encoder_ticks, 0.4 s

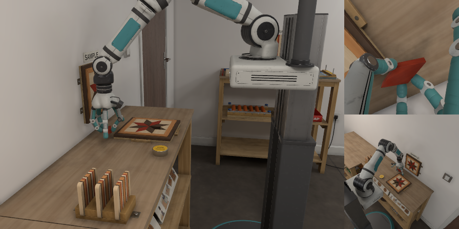R joints -17 56 84 0 39 14, 643 175 56, 1 0 -100, 100 4 1, 33, tips 0 -25 147, 104 -34 136, 14 20 146, -13 19 147, -103 -33 138. Torso joints 844. Base. Camera 188 1240 465, 17 -94 -30, -98 -17 0
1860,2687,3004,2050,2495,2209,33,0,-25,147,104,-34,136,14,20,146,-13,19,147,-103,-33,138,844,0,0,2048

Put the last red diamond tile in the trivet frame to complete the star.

1902,2548,3251,2076,2396,1803,18,0,-20,144,96,-31,142,12,17,145,-11,15,144,-103,-34,138,844,0,0,2048
